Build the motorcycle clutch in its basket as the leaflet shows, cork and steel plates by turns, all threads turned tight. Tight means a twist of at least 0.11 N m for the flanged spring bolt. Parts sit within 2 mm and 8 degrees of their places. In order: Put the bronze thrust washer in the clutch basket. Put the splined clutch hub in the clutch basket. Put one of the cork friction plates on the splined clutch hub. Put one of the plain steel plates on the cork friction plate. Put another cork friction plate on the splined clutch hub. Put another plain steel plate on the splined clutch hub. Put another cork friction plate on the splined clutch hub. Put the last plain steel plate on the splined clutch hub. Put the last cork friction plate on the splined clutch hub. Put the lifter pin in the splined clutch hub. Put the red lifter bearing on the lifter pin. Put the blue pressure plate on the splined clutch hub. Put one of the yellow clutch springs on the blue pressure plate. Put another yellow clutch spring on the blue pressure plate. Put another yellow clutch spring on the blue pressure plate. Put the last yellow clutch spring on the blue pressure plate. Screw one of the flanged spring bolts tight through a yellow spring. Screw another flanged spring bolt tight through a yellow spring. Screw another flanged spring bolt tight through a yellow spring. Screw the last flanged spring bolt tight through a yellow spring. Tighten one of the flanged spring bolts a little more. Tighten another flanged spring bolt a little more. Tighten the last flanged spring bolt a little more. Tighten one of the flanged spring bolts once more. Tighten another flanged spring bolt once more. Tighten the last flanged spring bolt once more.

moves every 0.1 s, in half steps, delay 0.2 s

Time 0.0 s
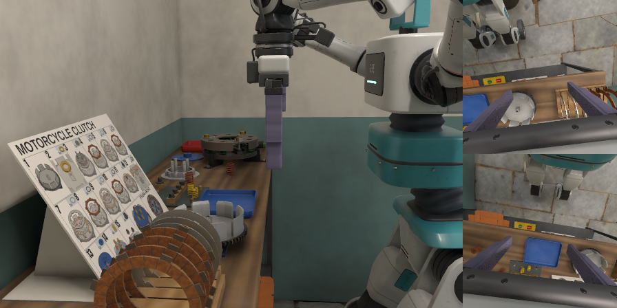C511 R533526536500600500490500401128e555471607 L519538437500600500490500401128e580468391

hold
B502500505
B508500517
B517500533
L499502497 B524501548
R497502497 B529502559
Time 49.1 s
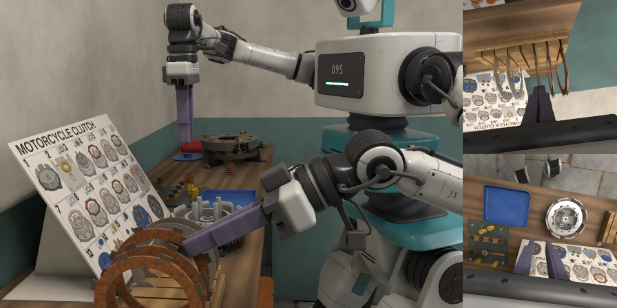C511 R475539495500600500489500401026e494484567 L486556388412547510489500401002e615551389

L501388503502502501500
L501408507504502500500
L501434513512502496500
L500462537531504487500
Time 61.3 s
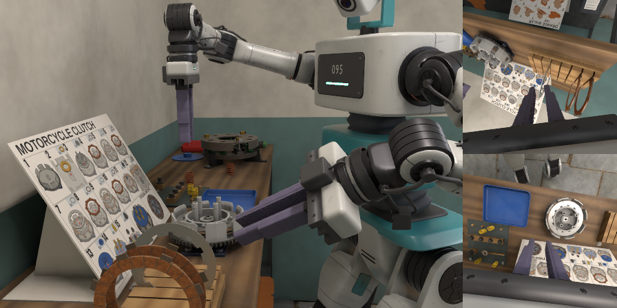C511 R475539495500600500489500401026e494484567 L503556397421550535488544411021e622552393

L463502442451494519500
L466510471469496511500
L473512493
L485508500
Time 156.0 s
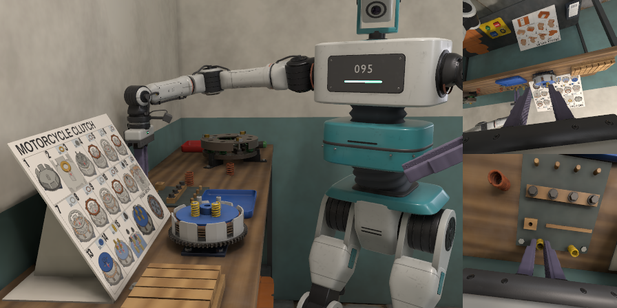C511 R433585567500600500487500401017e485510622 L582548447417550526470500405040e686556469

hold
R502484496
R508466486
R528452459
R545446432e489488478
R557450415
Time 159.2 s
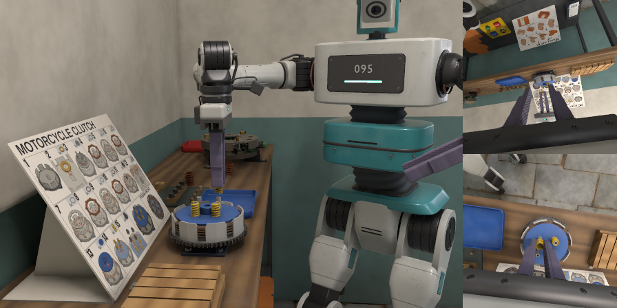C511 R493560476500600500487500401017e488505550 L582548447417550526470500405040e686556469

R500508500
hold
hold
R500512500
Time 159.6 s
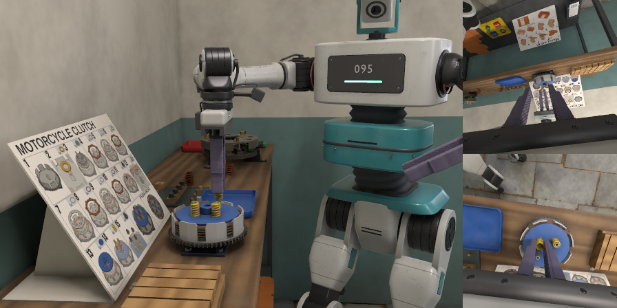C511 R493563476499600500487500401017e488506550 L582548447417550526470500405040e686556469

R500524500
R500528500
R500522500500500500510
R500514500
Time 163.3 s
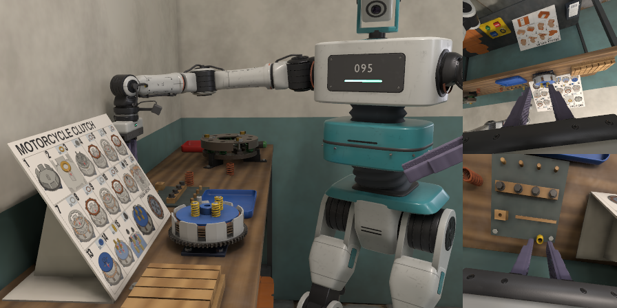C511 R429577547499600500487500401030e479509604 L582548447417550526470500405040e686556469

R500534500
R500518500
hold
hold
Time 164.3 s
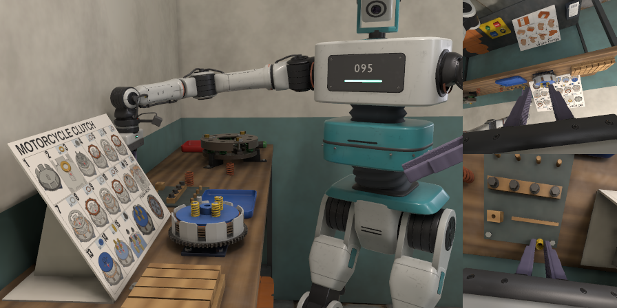C511 R429585547500600500488500401018e479512603 L582548447417550526470500405040e686556469

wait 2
R501484498
R507466494
R530450480
R556442463
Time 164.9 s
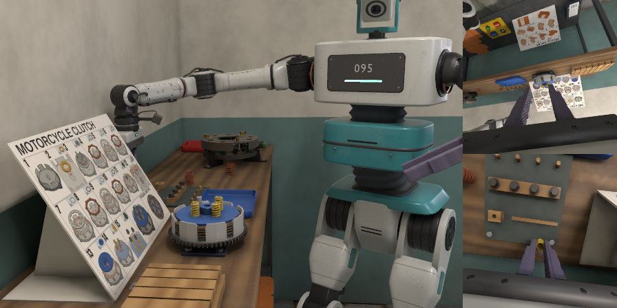C511 R430582547500600500487500401017e479512603 L582548447417550526470500405040e686556469

R576450442
R584462428
R581466419
R575464412
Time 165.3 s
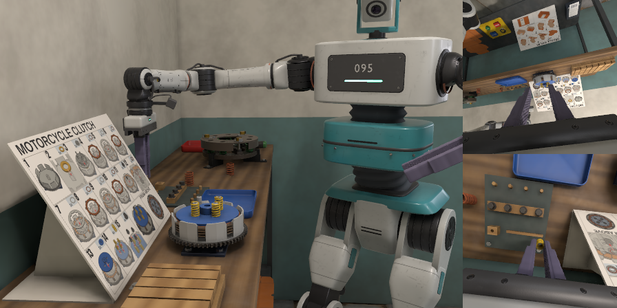C511 R440572539500600500487500401017e479509603 L582548447417550526470500405040e686556469

R569462407e495484433
R566462404
R562460402
R557460403
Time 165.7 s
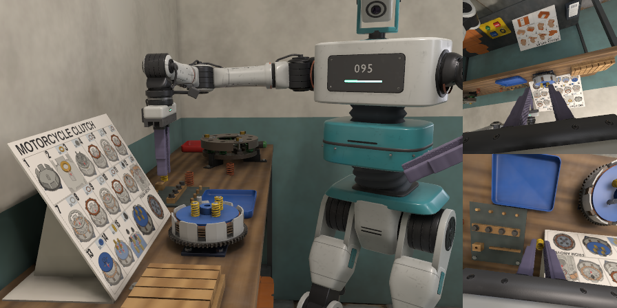C511 R459563517500600500487500401017e477507591 L582548447417550526470500405040e686556469

R557462403
R558466401
R556474402
R550486410
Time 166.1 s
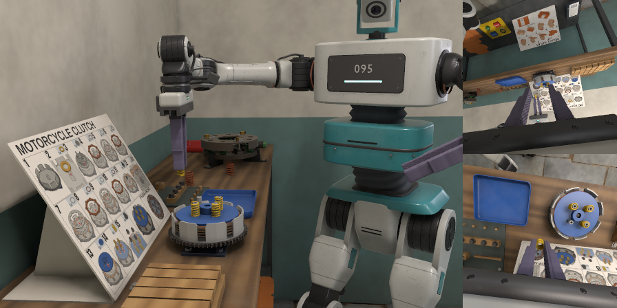C511 R472554495501600501487501401017e480503570 L582548447417550526470500405040e686556469

R537512435
R521532459
R508538482
R502530494
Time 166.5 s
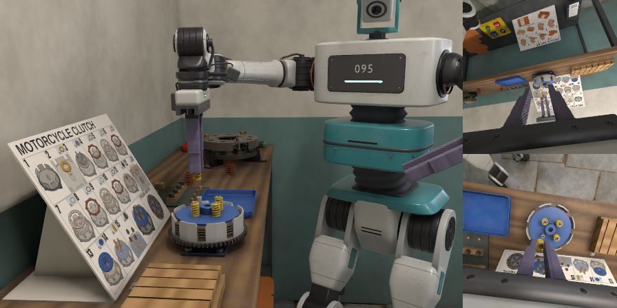C511 R482554478500600501488501401017e487500552 L582548447417550526470500405040e686556469

R500516500
hold
hold
hold
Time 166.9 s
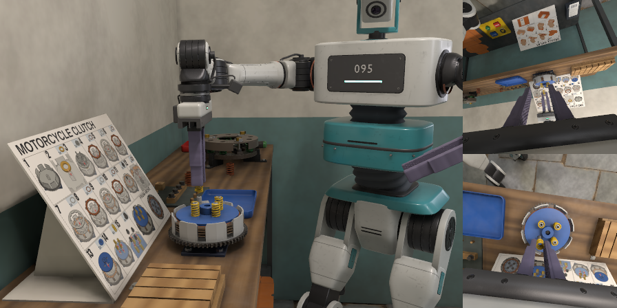C511 R483559476500600500487500401017e488503550 L582548447417550526470500405040e686556469

R501508503
R501516503
R499518502
R499514502
R499508502
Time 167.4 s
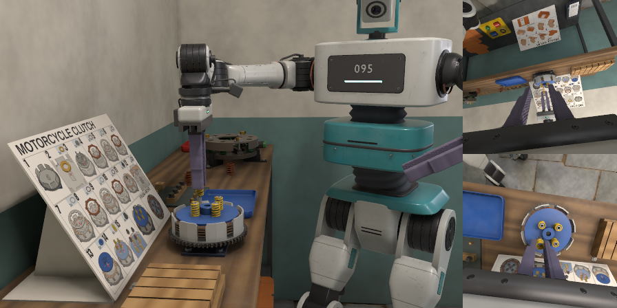C511 R483562477500600500488500401017e488504551 L582548447417550526470500405040e686556469

hold
hold
hold
R501512498
R501524498
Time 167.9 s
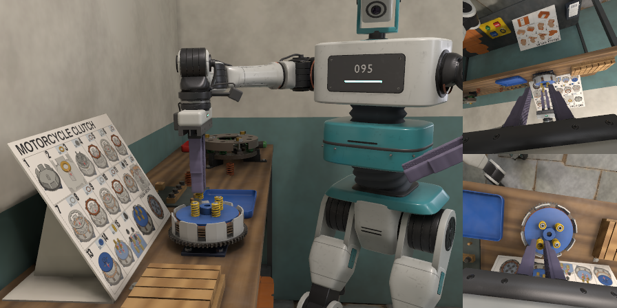C511 R483563477500600500488500401017e487505551 L582548447417550526470500405040e686556469

R500528500
R499522502498502499510
R500512500
R500504500500500500500
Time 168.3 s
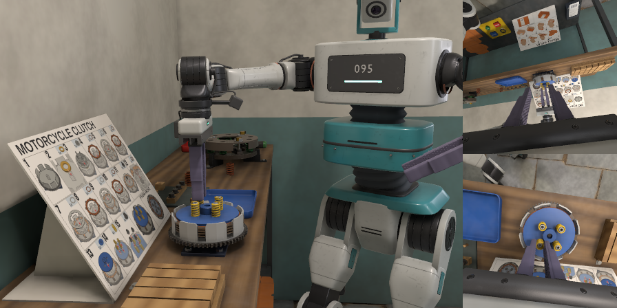C511 R483568477501600500487500401017e487507551 L582548447417550526470500405040e686556469

hold
hold
hold
R500484500
R498466504500498500500
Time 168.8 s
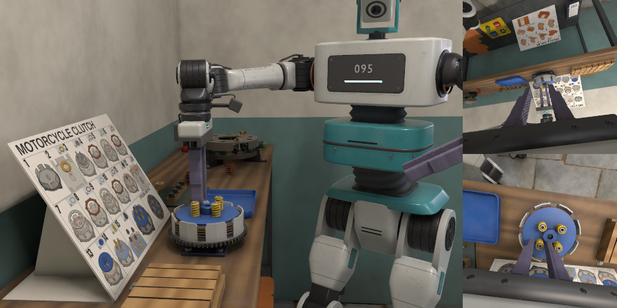C511 R483569477501600500487500401027e487508552 L582548447417550526470500405040e686556469

R492456525500492500500
R481456551500484500500
R466472581500478500500
R458490606500474500500
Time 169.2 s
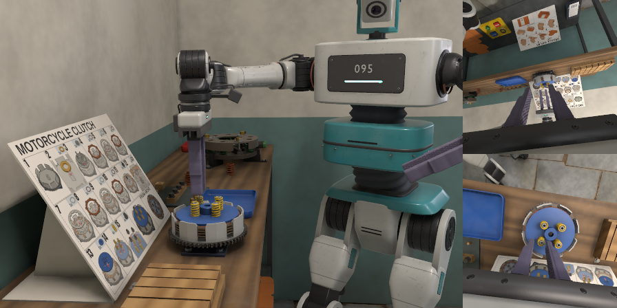C511 R482563479500600500490500401027e486505554 L582548447417550526470500405040e686556469

R457504614500474500500
R457510614501476498500
R457514614503478499500
R457518614502478501500
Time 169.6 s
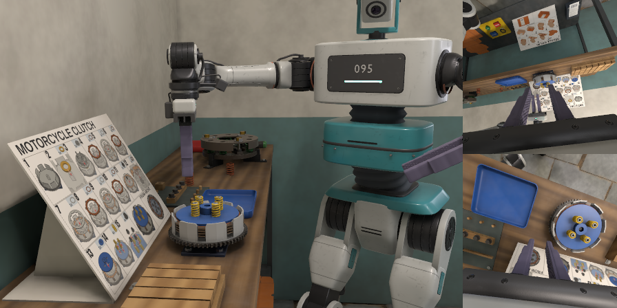C511 R474559501500600499508499400027e479505575 L582548447417550526470500405040e686556469

R458524612502476501500
R458532606503474499500
R467542586501476498500
R477550562500482500500
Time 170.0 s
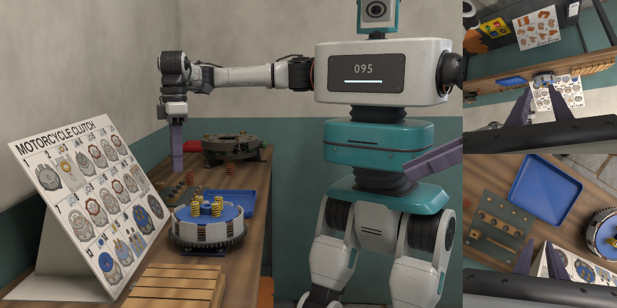C511 R464563526500600499526499403027e478507600 L582548447417550526470500405040e686556469

R486544533502490501500
R496532509
R500518500
hold
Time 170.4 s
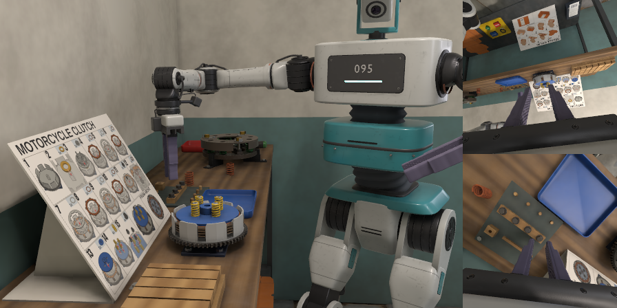C511 R459573540500600499540499408027e481509612 L582548447417550526470500405040e686556469

hold
hold
R499508497
R498520499500498500500
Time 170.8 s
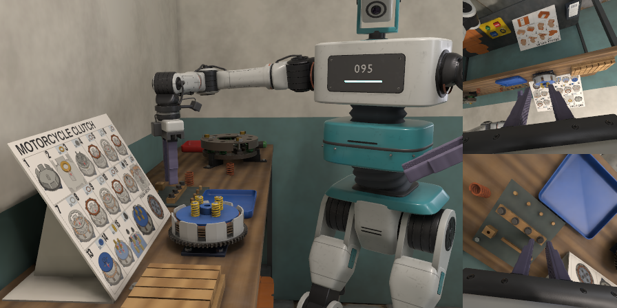C511 R459575540500600500540500408027e481509612 L582548447417550526470500405040e686556469

R498532499
R498538499500496500500
R498532499
R500520500
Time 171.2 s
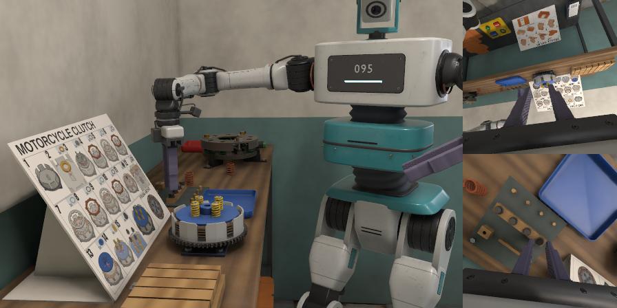C511 R459581540500600500541500409027e481510612 L582548447417550526470500405040e686556469

hold
R501502498
hold
R500500500500500500473
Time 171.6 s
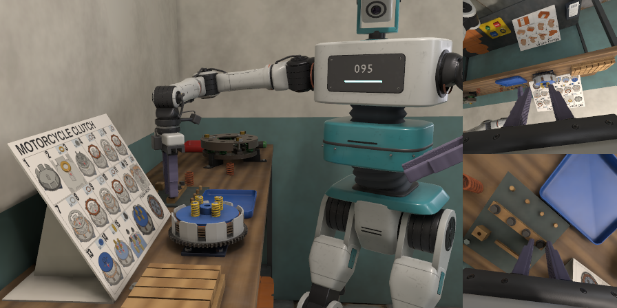C511 R459584540500600500542500409027e481512612 L582548447417550526470500405040e686556469

hold
hold
hold
hold
hold
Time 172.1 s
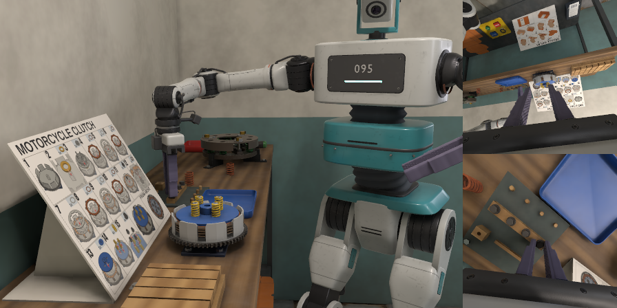C511 R459584540500600500542500409013e481512611 L582548447417550526470500405040e686556469

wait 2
R500484500
R502468496e498482499
R510450476500492500500e493482480
R522440453500482500500
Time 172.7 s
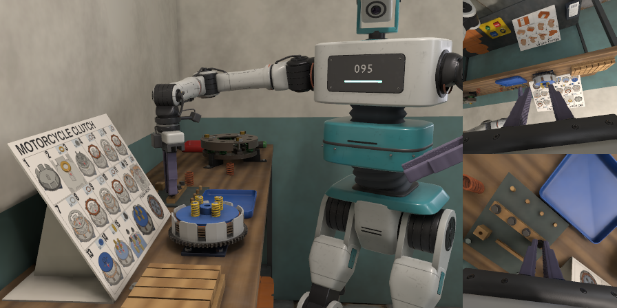C511 R458582540500600500542500409013e481512612 L582548447417550526470500405040e686556469

R532442429500474500500
R538446412500470500500
R544454404500472500500
R546460400500476500500
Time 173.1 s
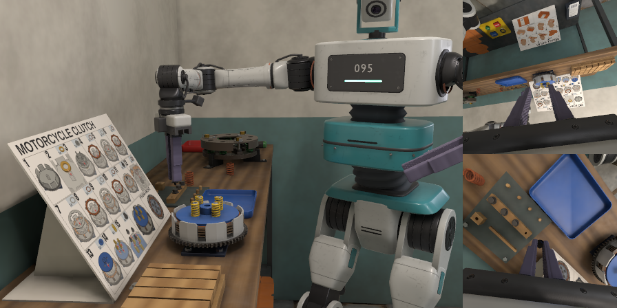C511 R464570528500600500555500417013e479508604 L582548447417550526470500405040e686556469

R546462400500476500500
R546464400500476500500
R546468400500476500500
R546468398498476499500
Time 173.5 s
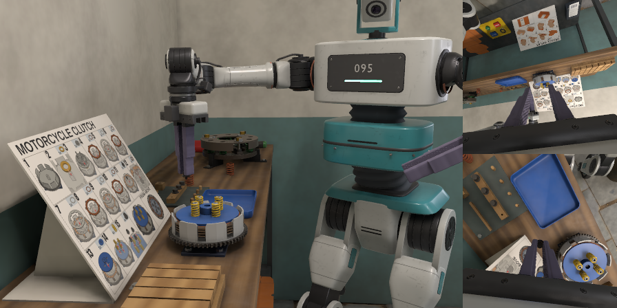C511 R473561508500600501569500427013e478506582 L582548447417550526470500405040e686556469

R546472398497476501500
R545476397497474501500
R542486403499472502500
R538496414499470502500
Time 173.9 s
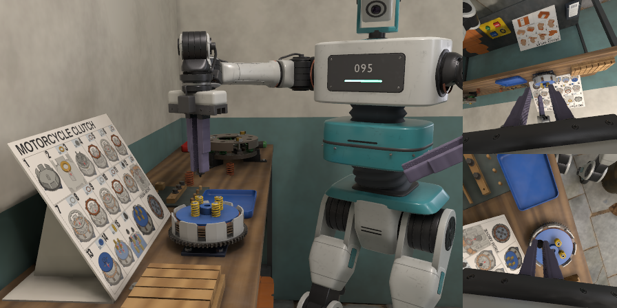C511 R484554483501600501583500444013e484502559 L582548447417550526470500405040e686556469

R527516440497476501500
R515534463498486499500
R504536484498494499500
R502528496
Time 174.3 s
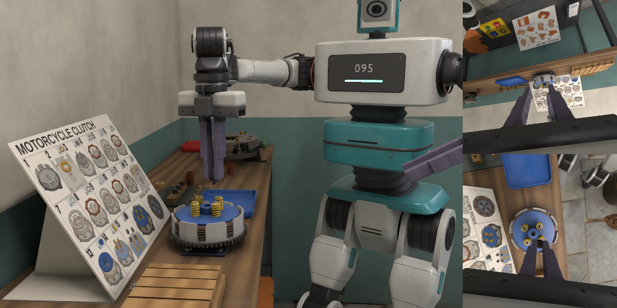C511 R492555466500600501592500461013e495500540 L582548447417550526470500405040e686556469

R500516500
hold
hold
hold
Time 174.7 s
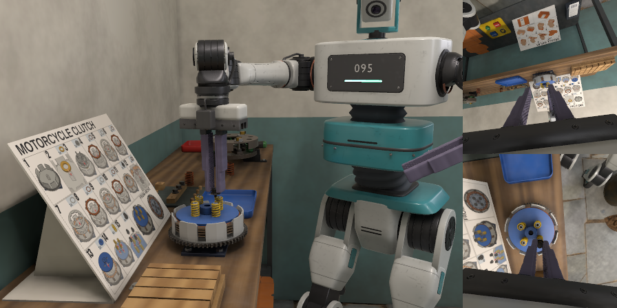C511 R492560465500600500593500462013e496503539 L582548447417550526470500405040e686556469

R499508502
R500516500
R500518500
R500516500
R500510500
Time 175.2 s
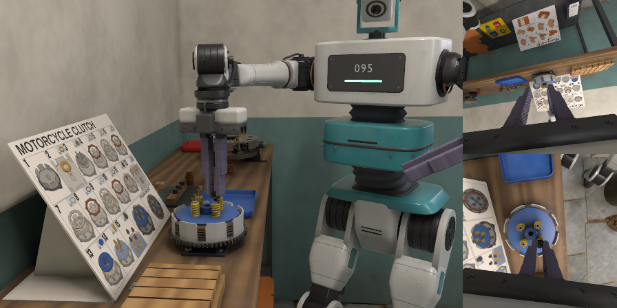C511 R492562465500600500592500462013e495504539 L582548447417550526470500405040e686556469

hold
hold
R500500500500550500500
R500500500502600501500
R500500500500614500500
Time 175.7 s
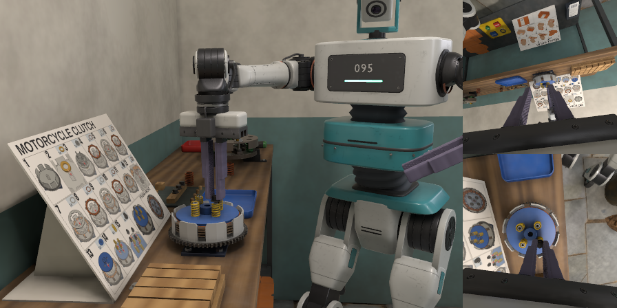C511 R492564465500600500592500462013e495505540 L582548447417550526470500405040e686556469

R500500500500614500500
R500500500500614500500
R500500500500616500500
R500500500500616500500
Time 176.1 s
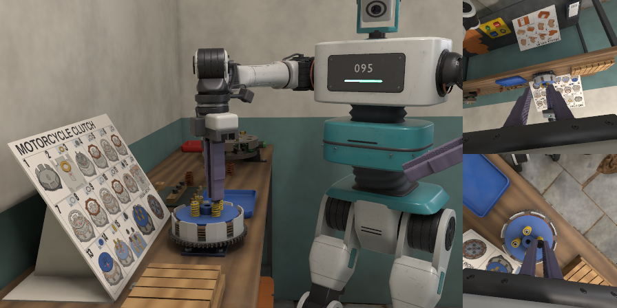C511 R492564465500600500536500407013e496505539 L582548447417550526470500405040e686556469

R500500500500616500500
R500500500500616500500
R500500500502616501500
R500500500502616501500
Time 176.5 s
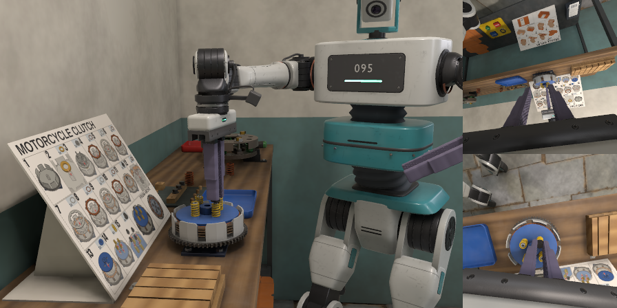C511 R492564465500600500450500413013e495506539 L582548447417550526470500405040e686556469

R500500500500616500500
R500500500500614500500
R500500500500614500500
R500500500499616502500
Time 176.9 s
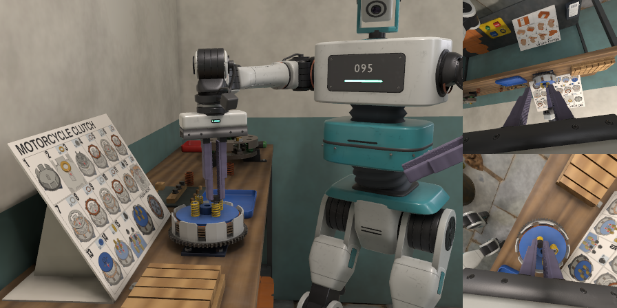C511 R492564465500600500401500485013e496506539 L582548447417550526470500405040e686556469

R500500500502616501500
R500500500500616500500
R500500500499616502500
R500500500502616501500
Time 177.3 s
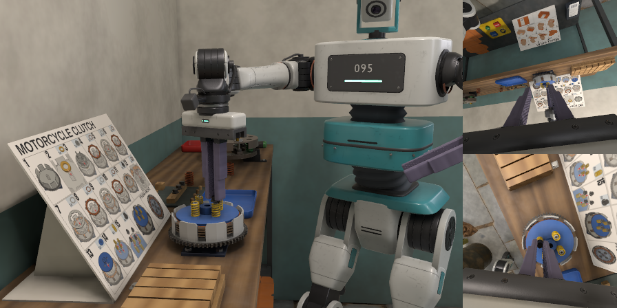C511 R492564465500600500426500567013e496507539 L582548447417550526470500405040e686556469

R500502500502616501500
R500502500499616502500
R500502500500616500500
R500502500500616500500
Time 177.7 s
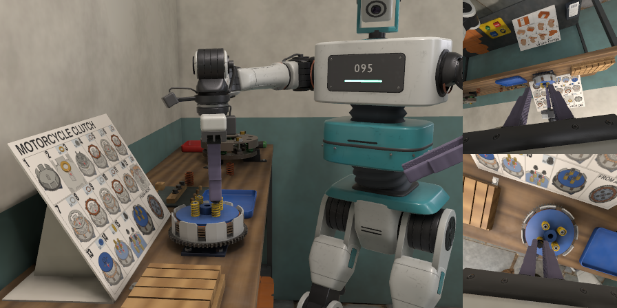C511 R492564465500600500505500600013e496507539 L582548447417550526470500405040e686556469

R500502500500608500500
R500502500500576500500
R500502500500542500500
R500502500500526500500
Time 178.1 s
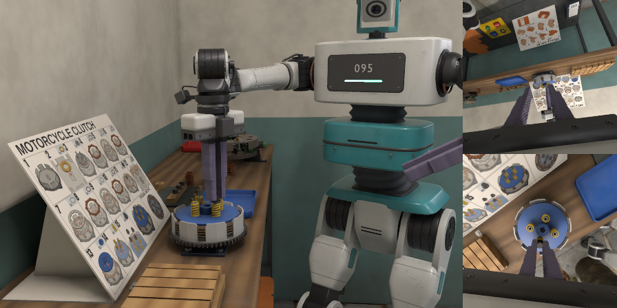C511 R492564465500600500580500561013e496509539 L582548447417550526470500405040e686556469

R500502500500524500500
R500502500500524500500
R500502500500524500500
R500502500500524500500
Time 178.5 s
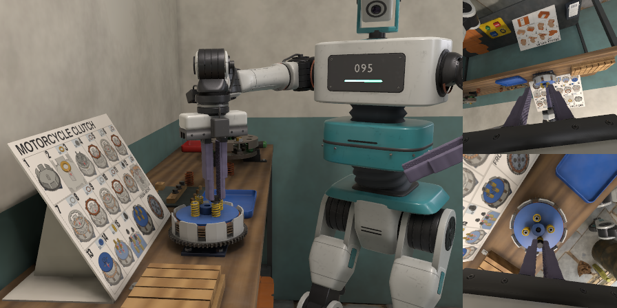C511 R492564465500600500593500537013e496509539 L582548447417550526470500405040e686556469

R500500500500522500500
R503500499500522500500e513538490
R500500500500520500511e521558485
hold
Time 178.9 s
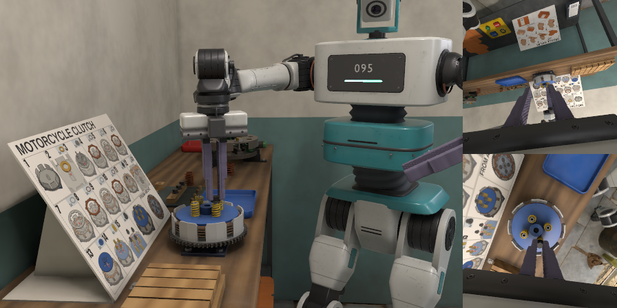C511 R492564465500600500598500520013e496509539 L582548447417550526470500405040e686556469

R500502500500502500500
hold
R500500500
hold
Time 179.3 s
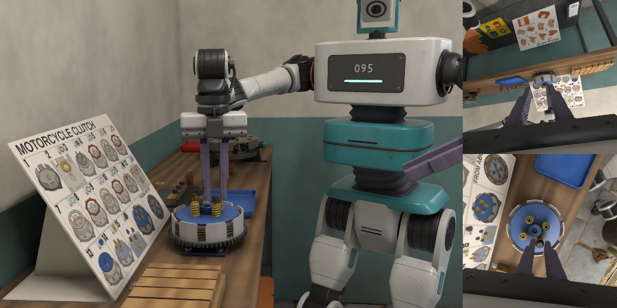C511 R492564465500600500599500511024e499516537 L582548447417550526470500405040e686556469

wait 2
R500498500500452500500
R500496500500404500500
R500496500500388500500
R500498500500386500500
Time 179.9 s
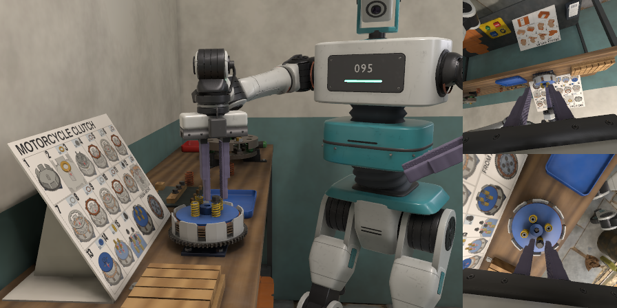C511 R492564465500600500593500536024e499516537 L582548447417550526470500405040e686556469

R500500500501386498500
R500500500501388498500
R500500500498388499500
R500500500498386499500
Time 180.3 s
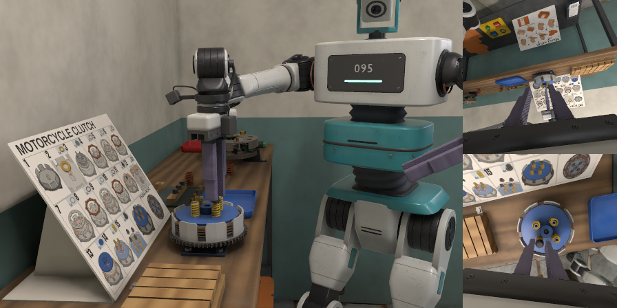C511 R492564465500600501533499594024e498513538 L582548447417550526470500405040e686556469

R500500500500386500500
R500500500500386500500
R500500500500388500500
R500498500500388500500e499498502
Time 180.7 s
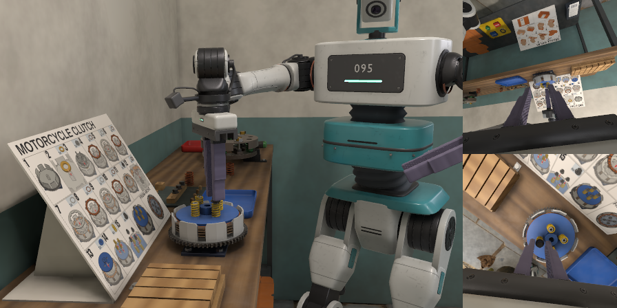C511 R492564465500600501458500591024e497511538 L582548447417550526470500405040e686556469

R500498500498386499500
R500500500501386498500
R498500499500386500500
R501500498500386500500
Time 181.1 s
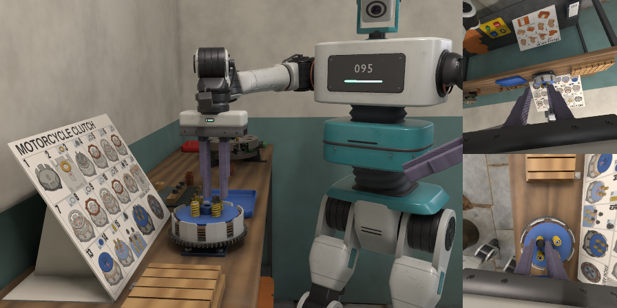C511 R492563465500600500401500516024e496510539 L582548447417550526470500405040e686556469

R500500500500388500500
R500500500501388498500
R499500502501386498500
R500500500500386500500
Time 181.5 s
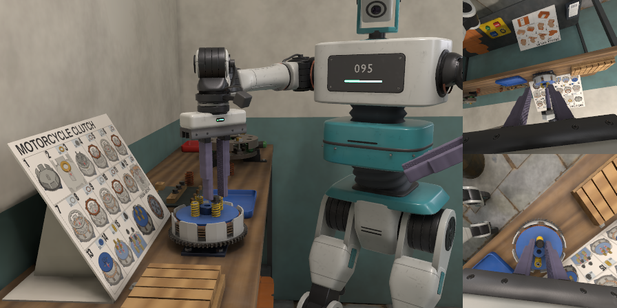C511 R492563465500600500424500435024e496508539 L582548447417550526470500405040e686556469

R500500500498388499500
R500502500500388500500
R500502500500386500500
R500502500501394498476
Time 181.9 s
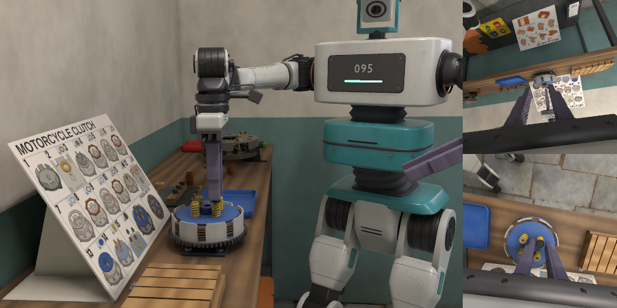C511 R492564465500600500501500400024e496507539 L582548447417550526470500405040e686556469

R500502500500436500500
R500500500500478500500
hold
hold
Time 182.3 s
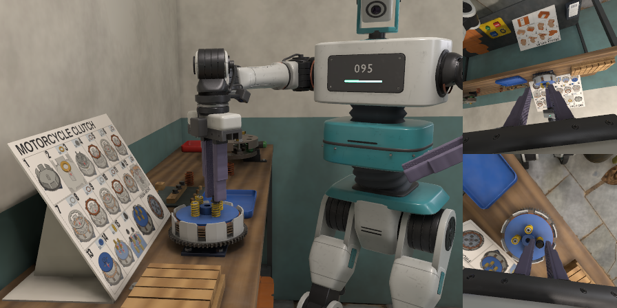C511 R492564465500600500559500419024e496506539 L582548447417550526470500405040e686556469

hold
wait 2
R500500500500548500500
R500500500500598500500e502510496
R500500500500612500500
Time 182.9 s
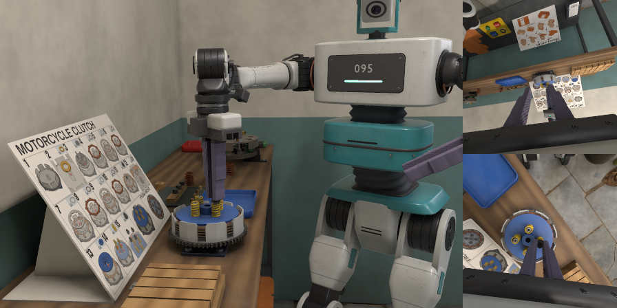C511 R492564465500600500559500419013e496506539 L582548447417550526470500405040e686556469

R500500500500612500500
R500500500502612501500
R500500500502614501500
R500500500500614500500
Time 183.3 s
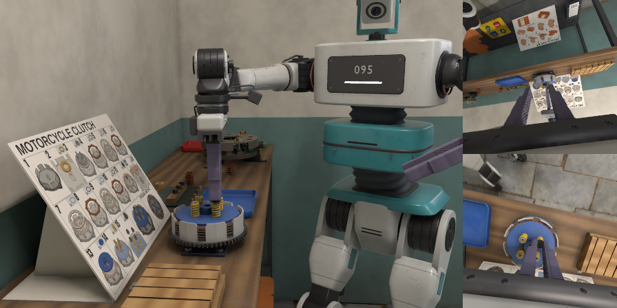C511 R492564465500600500483500401013e496508539 L582548447417550526470500405040e686556468

R500500500499612502500
R500500500500612500500
R500500500500614500500e503512499
R500500500500614500500
